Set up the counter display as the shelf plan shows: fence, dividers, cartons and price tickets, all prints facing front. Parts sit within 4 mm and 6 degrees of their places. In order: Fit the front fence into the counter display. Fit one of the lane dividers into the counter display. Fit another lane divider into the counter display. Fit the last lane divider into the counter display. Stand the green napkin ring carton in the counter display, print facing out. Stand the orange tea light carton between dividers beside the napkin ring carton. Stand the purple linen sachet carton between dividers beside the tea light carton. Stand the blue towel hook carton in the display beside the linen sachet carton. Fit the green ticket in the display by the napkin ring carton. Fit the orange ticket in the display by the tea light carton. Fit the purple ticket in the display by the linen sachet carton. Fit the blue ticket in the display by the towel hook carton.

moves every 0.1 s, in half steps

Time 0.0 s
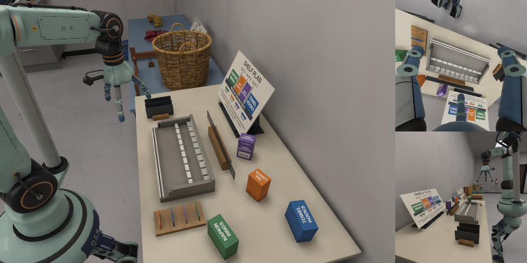C541 R435610416500600499494501600142t500418647i571541647m429541647e389533345

Rt500501500i499500500m501500500
Rt500512500i490494500m510494500
R500502500
R500504500t500510499i491495499m509495499
Rt500507499i491495499m509495499
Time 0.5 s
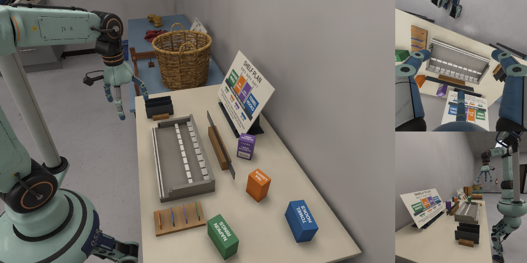C541 R435610416500600499494501600123t500430647i560535647m440535647e389533345

Rt500506500i490495500m510495500
Rt500505500i490494500m510494500
Rt500506500i489494500m511494500
Rt500507500i490494500m510494500
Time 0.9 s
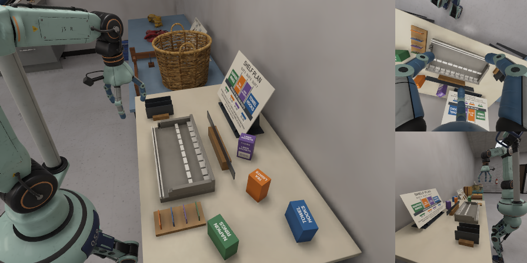C541 R435611416500600499494501600104t500436647i550529647m450529647e389533345

Rt500508500i490494500m510494500 B501504500
Rt500508500i490494500m510494500 B504510500
Rt500509500i490494500m510494500 B508518500
Rt500509500i490494500m510494500 B510524500
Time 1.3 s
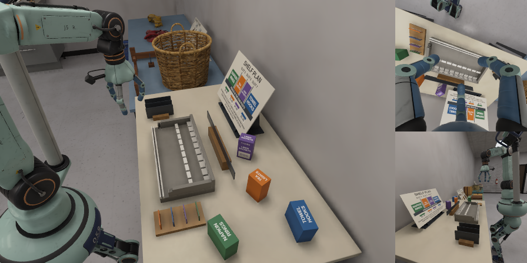C541 R436610420500600499494501600076t500448646i537521647m463521647e391533349

Rt500510500i490494500m510494500 B512529500
Rt500512500i490494500m510494500 B513531500
Rt500512500i489494500m511494500 B513532500
Rt500512500i490494500m510494500 B512530500
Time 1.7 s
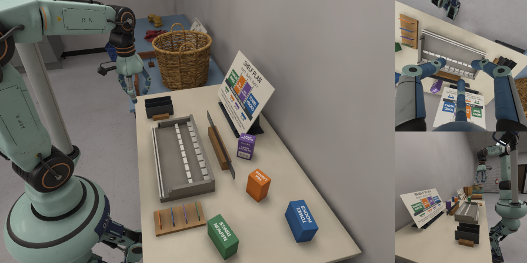C541 R441611434500600499494501600048t500461647i525515647m475515647e395533362

Rt500512500i495497500m505497500 B510526501
Rt500512500i496498500m504498500 B508519501
Rt500504500i497498499m503498499 B505512500
Rt500507497i487492494m513492494
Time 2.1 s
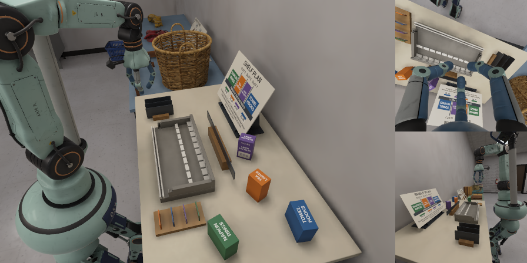C541 R444611443500600499494501600030t500475647i519511647m481511647e399533372

Rt500503499i497498499m503498499
Rt500510497i490494495m510494495
Rt500501502i506504503m494504503
Rt500501500i500500501m500500501
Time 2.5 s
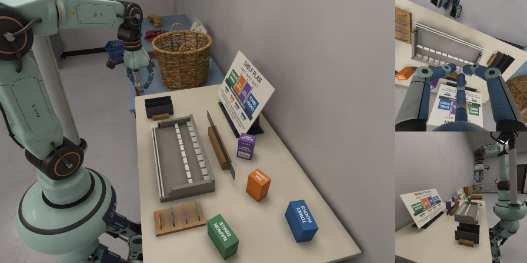C541 R444610443500600499494501600013t500481644i511506643m489506643e398533371

Rt500497502i508504503m492504503
Rt500499501
hold
hold
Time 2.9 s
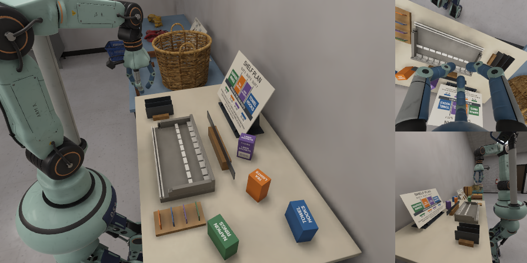C541 R444611443500600499494501600025t500479647i518510646m482510646e398533372

R512508502500504500500
R526518501500508500500
R548532502500518500500
R568546503500528500500
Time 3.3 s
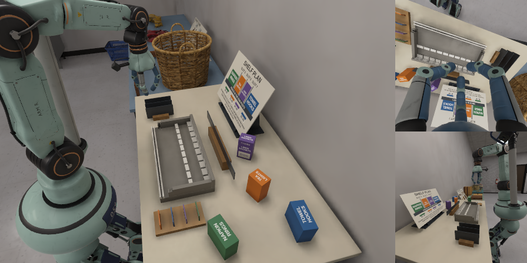C541 R449614443499600499501501600026t500479647i519510646m481510646e401533375

R584558503500540500500
R593564505498550499500
R600570503500558497500
R600570503501562498500
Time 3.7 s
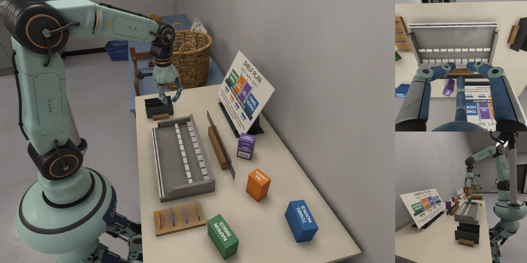C541 R469628444499600499536502593026t500479647i519510646m481510646e412536387

R601570504501566498500
R600568506500568497500
R597568503500566497500
R597568503500562497500
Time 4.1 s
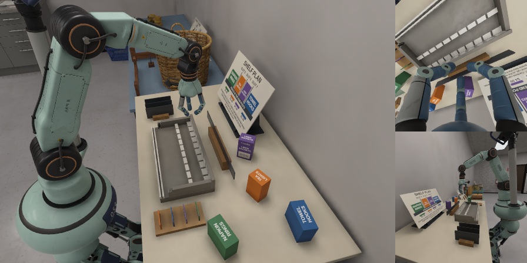C541 R490643445498600499576502565026t500479647i519510646m481510646e429545397

R600570503500560497500
R598570504500554497500
R588574504500542497500
R578580503501532498500
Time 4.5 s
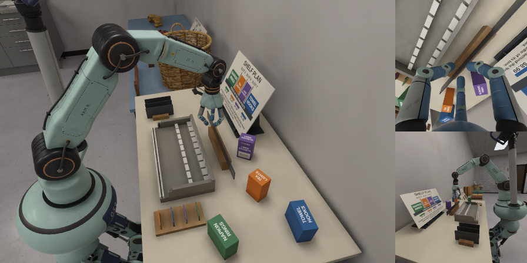C541 R511658445498600499595502531026t500479647i519510646m481510646e446559404

R551576504503518497500
R523562501
R506542502
R502524501
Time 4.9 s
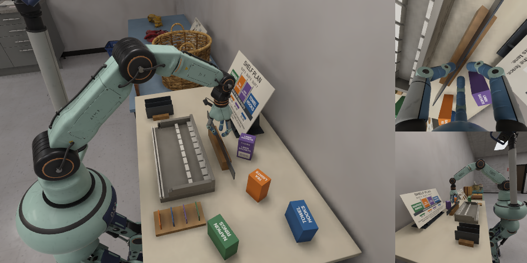C541 R518672446499600500597501523026t500479647i519510646m481510646e453568407

R499512502
hold
hold
R500500500
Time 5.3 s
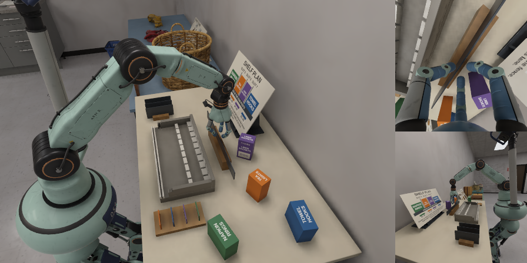C541 R518673446499600500597501523026t500479647i519510646m481510646e454568407

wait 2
R500508500
R501516498499502502500
R501528498
R500534500t500505500i496498500m504498500
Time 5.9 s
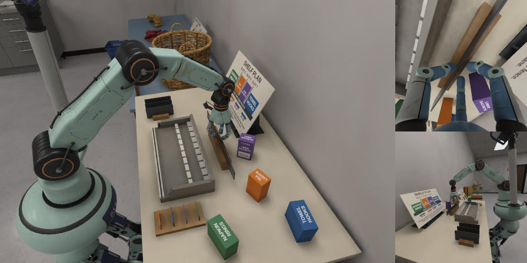C541 R518677446499600499597501522026t500479647i519510646m481510646e455570408

R500530500
R500522500t500505500
Rt500505500i496498500m504498500
Rt500505500i496498500m504498500
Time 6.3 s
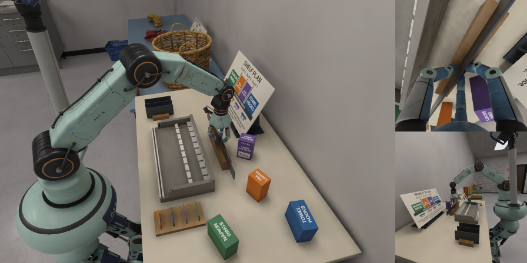C541 R518681446499600499597501522016t500485647i515508646m485508646e456572409

R500500500t500505500i496498500m504498500
Rt500505500i496498500m504498500
Rt500501500i496498500m504498500
Ri501500500m504497500
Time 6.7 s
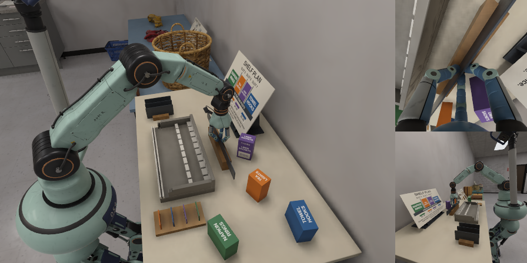C541 R518681446499600499597501522008t500489647i511507647m489507647e456572409

Rm505497499
Rt500500499m505497499
R500498500m505496499
R500486500t500506497i493496497m506495496
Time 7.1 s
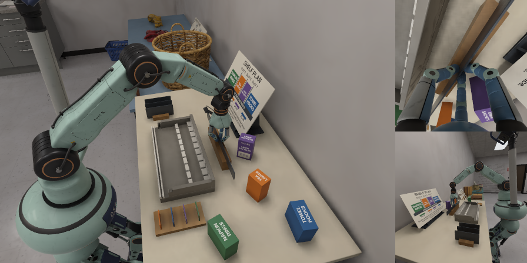C541 R518681446499600499597501522008t500487647i512507647m493505647e456572409

R498470499t500516492i482490489m517489488
R490450497t500524486i473485480m525485478
R478436495t500525485i475485480m526483476
R448448487i476485480
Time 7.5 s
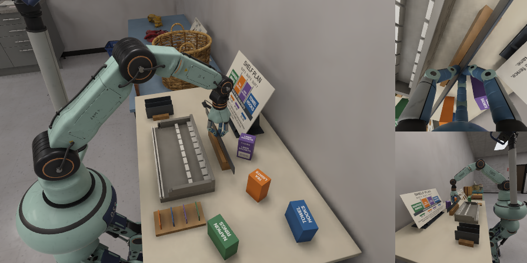C541 R516672445499600499597501522000t500491646i506505644m496505645e452566406

R416468482t500523485
R396484475
R387490473
R381492473
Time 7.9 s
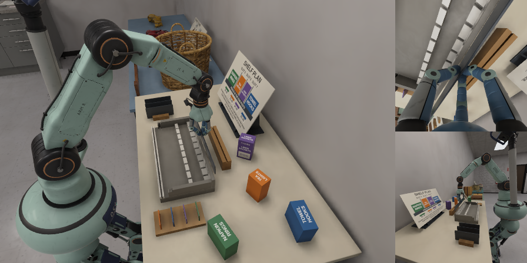C541 R495667440500600499597500523000t500491646i506505644m496505645e439552401

R383492472
R383492472
R384494473499498502500
R396502475
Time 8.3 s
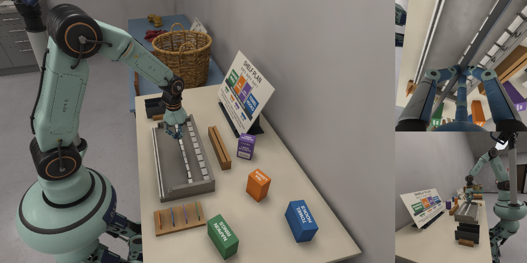C541 R469666434500600499597500523000t500491646i506505644m496505645e424542394

R409510478
R441530487500500503500
R468544494
R488540498
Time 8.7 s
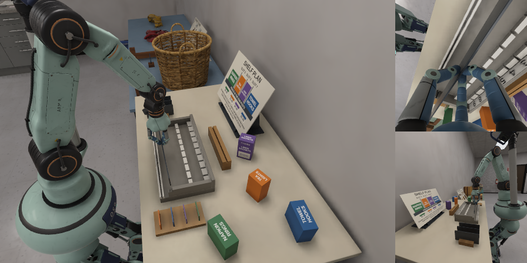C541 R455672431499600499597501523000t500491646i506505644m496505645e420540393

R497524500
R498512499
R501504498
hold
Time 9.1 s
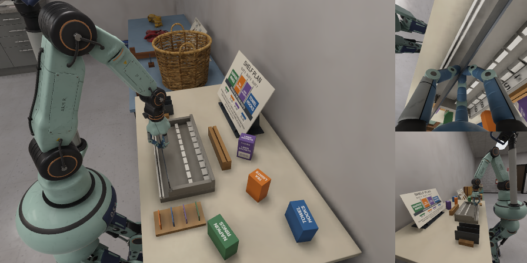C541 R455675430499600499597501523000t500491646i506505644m496505645e422541395

hold
R500500500
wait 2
R503504503499502502500
R505508504496504502500
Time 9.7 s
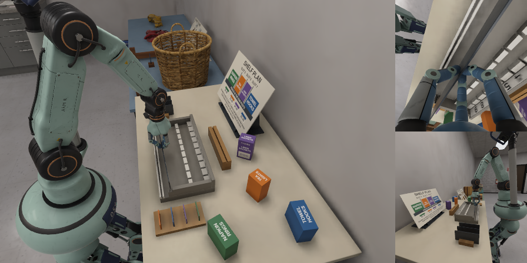C541 R455676431498600498597502522000t500491646i506505644m496505645e423541395

R507508504496506502500
R503508503
R502510501
R500510503
